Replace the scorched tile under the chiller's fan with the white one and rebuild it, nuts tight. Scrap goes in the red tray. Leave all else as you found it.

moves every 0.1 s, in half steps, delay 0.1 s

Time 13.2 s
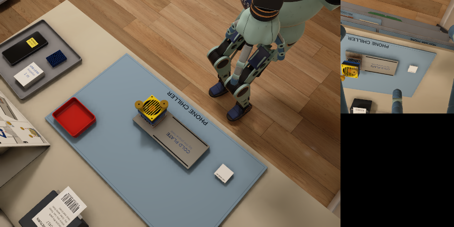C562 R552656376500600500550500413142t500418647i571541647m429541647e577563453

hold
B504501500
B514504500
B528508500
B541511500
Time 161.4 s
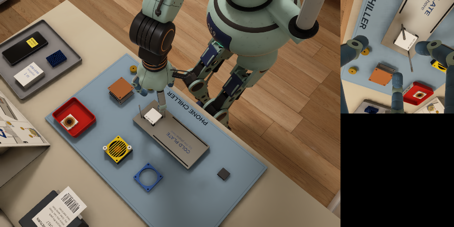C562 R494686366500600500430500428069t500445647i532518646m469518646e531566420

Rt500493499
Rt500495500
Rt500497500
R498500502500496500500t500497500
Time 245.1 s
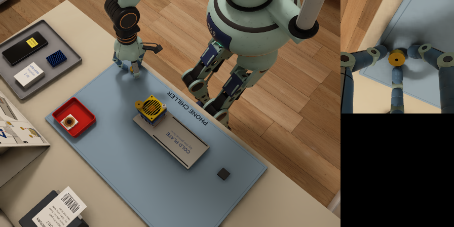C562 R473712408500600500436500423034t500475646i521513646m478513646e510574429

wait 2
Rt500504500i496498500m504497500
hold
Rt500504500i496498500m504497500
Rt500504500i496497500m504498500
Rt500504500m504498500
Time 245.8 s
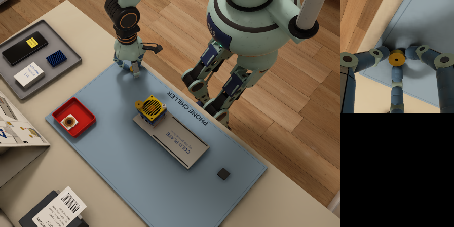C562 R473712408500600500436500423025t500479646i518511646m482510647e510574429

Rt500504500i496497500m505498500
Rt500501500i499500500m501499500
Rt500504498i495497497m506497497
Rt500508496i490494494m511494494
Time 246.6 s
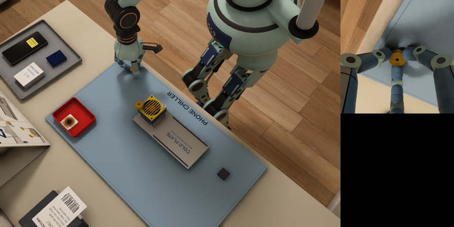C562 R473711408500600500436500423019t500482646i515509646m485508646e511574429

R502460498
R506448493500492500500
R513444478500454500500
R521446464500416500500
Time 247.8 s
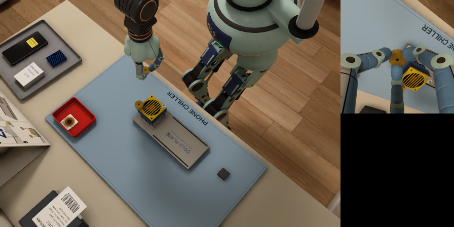C562 R487683383500600500585500448019t500482646i515508646m485508646e531562430

R537496439500396500500
R537498437498396500500
R537502439498400500500
R534502442500402500500
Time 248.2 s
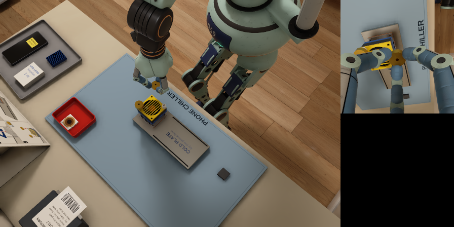C562 R496683369500600500597500524019t500482646i515508646m485508646e533564424

R528504451500418500500
R523504462498436498500
R513502480498464498500
hold
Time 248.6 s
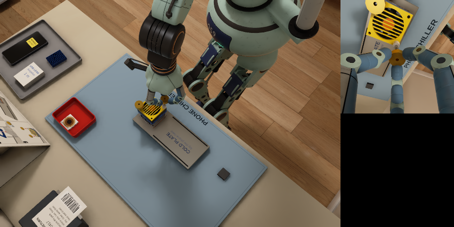C562 R500684361500600500574500567019t500482646i515508646m485508646e533566419

Rt500508497i489494495m511495495
Rt500506497i491495495m509497496
R498502500500498500500
R496508501500486502500
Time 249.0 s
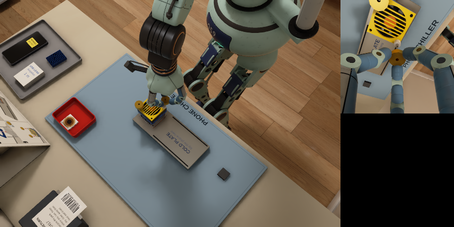C562 R500684361501600500574500568019t500482646i515508646m485509646e533566419

R493514503500476502500m508496496
R495516503500482500500
R498518502500492500500
R500514500
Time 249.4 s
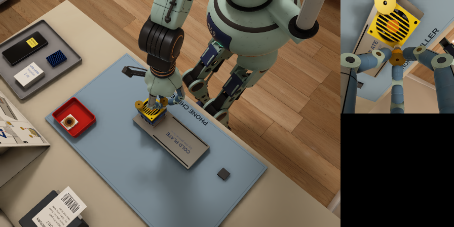C562 R499687361500600500565500576019t500482646i515508646m485509646e532567418

R500512500
R500510500
R500508500
R500506500
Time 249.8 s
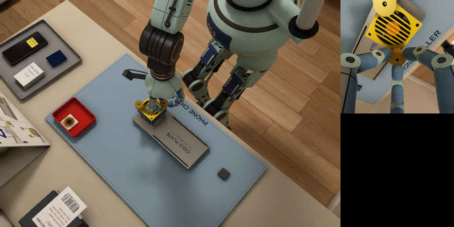C562 R499690361500600500565500576019t500482646i515509646m485509646e531568417

R500502500
Rt500507497i489494495m510494495
Rt500508496i488494494m511494494
R500502500500506500500t500511495i485492492m514492492
R500502500500546500500i484491492m515492492
R500502500500588500500t500511495
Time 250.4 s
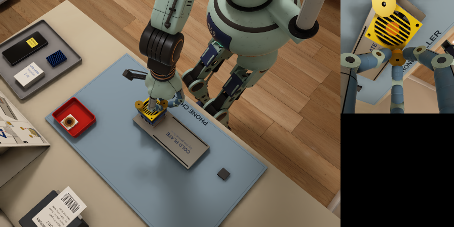C562 R499690361500600500570500572018t500483645i515508646m486508646e531568417

R500502500500606500500
R500502500500612500500
R500502500500612500500
R500502500500610500500
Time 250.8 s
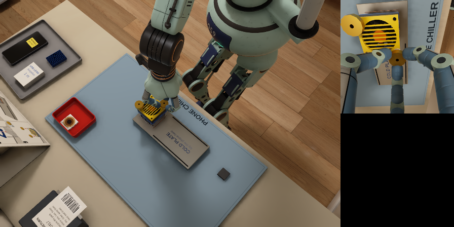C562 R499690361499600500600501499018t500482646i515508646m486508646e531568416

R500502500500610500500
R500500500500612500500
R500500500498612500500
R502502500498612500500
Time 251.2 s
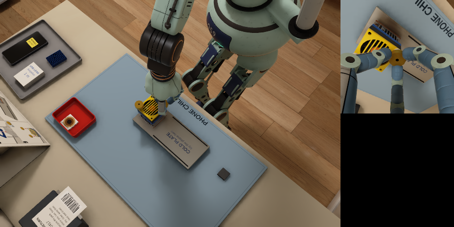C562 R499690361499600500567501425018t500482646i515508646m486508646e531568417

R502502500500612500500
R502502500500608498500
R502500500500612500500
R502500500500612500500
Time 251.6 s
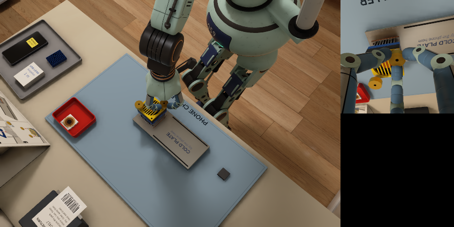C562 R499690361500600500488500401018t500482646i515508646m485508646e531568417

R502502500500610500500
R500502500500610500500
R500502498500612500500
R502502498500610500500
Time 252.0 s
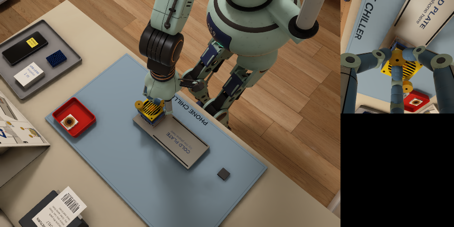C562 R499690362500600500417500444018t500482646i515508646m485508646e531568416

R502502498498608500500
R500502498498612500500
R500502498500612500500
R500502498500610500500
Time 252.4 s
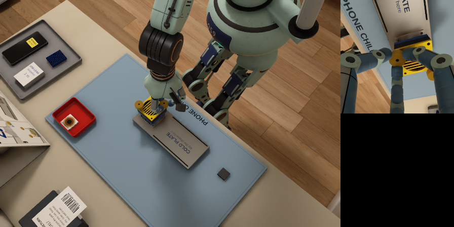C562 R499690362500600500403500524018t500483645i515509646m485508646e531568416

R500502498500610500500
R500502498500612500500
R500502498500612500500
R500502498500610500500
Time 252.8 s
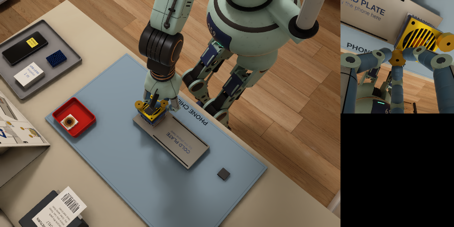C562 R499690362500600500453500588018t500483645i515509646m485509646e531568416

R500502500500612500500
R500502500500602500500
R500502500500564500500i483492490
hold
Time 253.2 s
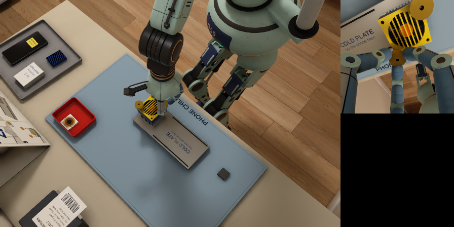C562 R499690362500600500528500596018t500483645i515508646m485508646e531568416

hold
hold
R500500500t500506498i492495496m508496497
R498498500500490500500t500499500i500500501m501500500
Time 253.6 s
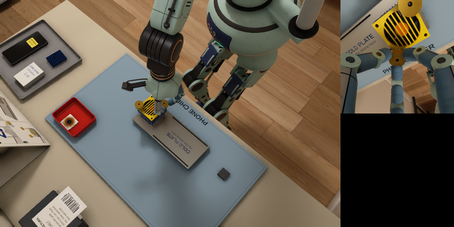C562 R499690362500600500532500595018t500482646i515509646m485508646e531568416

R498498500500450500500t500498500i502501500m498501500
R500500500500406500500t500496500i503502500m497502500
R500500500500386500500i503501499m498502499
R500500500500382500500
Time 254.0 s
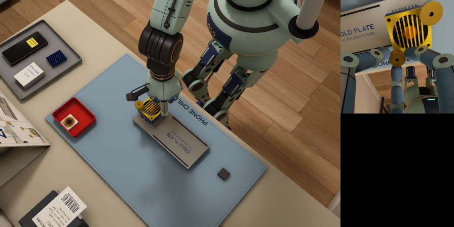C562 R499690362500600500472500596026t500479646i518511646m482510646e531568416

R500500500498384500500t500499500i502501500m498502500
R500500500500382500500t500498500i502501500m498502500
R500500500500384500500i502501501m498501501
R500500498500384500500i502501501
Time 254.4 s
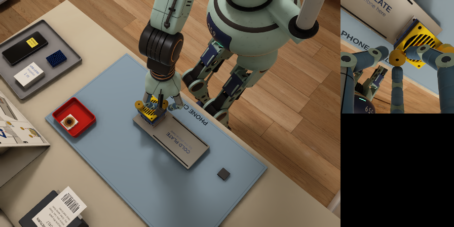C562 R499690362500600500408500539030t500477646i520512646m480512646e531568417

R500500500500384500500t500499501
R500500500500382500500m499500500
R500500500500382500500
R500500500500382500500
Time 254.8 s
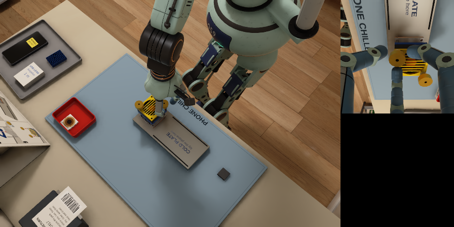C562 R499690361500600500412500453032t500476647i521512647m479512647e531568417

R500500500500382500500
R500500500502386500500
R500500500502384500500
R500500500500382500500
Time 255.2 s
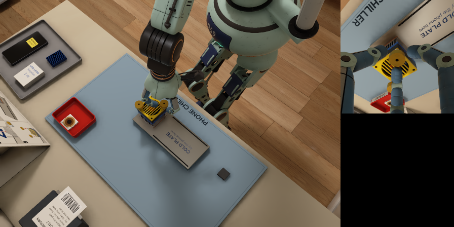C562 R499690361500600500481500402033t500476647i521512647m479512647e531568416

R498500500500382500500
R500500500500382500500
R500502500500384500500
R500500500500382500500
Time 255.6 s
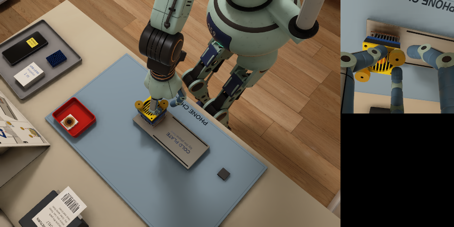C562 R499690361500600500565500424033t500476647i521512647m479512647e531568417

R500500500500382500500
R500500500500384500500
R500500500500382500500
R500500500500382502500
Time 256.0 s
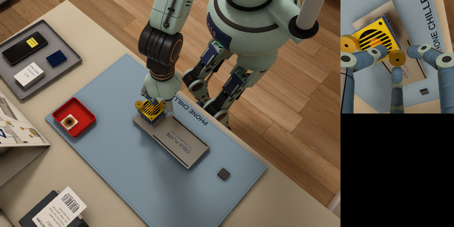C562 R499690361500600500600500504033t500476647i521512647m479512647e531568417

R500500500500384502500
R500500500500390500500
R500500500500430500500
hold
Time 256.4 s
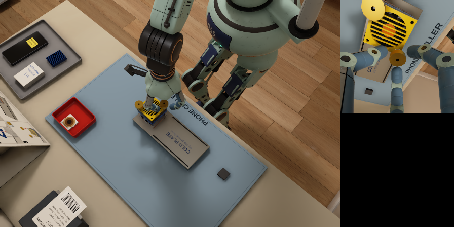C562 R499690361500600500572500570033t500476647i521512647m479512647e531568417

hold
R500500500500500500500
hold
Rt500506500i496497500m505498500
hold
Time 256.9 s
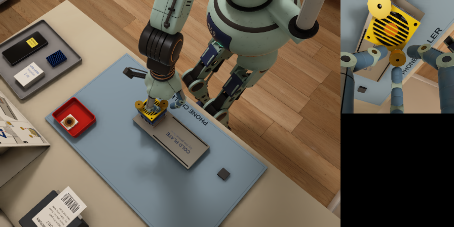C562 R499690361500600500570500571031t500477647i520512647m479511647e531568417

R500500500500502500500t500506500i495497500m505498500
Rt500506500i495497500m505497500
R500500500500508500500t500506500i499500500m505497500
R500500500500546500500t500503498i496498498m504498498
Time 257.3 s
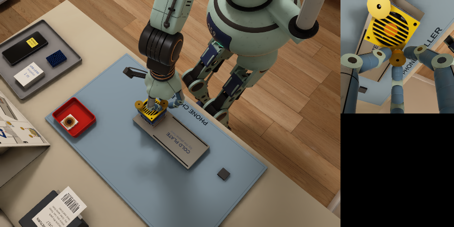C562 R499690361500600500573500569021t500483648i517510648m484510648e531568417

R500500500500588500500t500507495i489494494m510494494
R500500500500606500500t500512493i483491491m515490491
R500500500500610500500t500514493i482491490m515489490
R500500500500610500500t500513494i483491491
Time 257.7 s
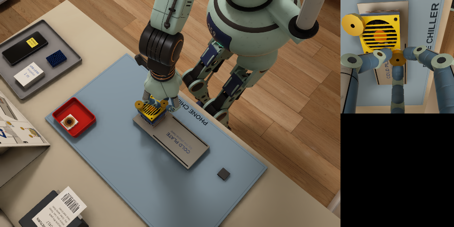C562 R499690361500600500600500501018t500483646i516509646m486510646e531568417

R500498500500608500500i484491491m514490491
R500498500500608500500
R500498500500608500500
R500498500500610500500
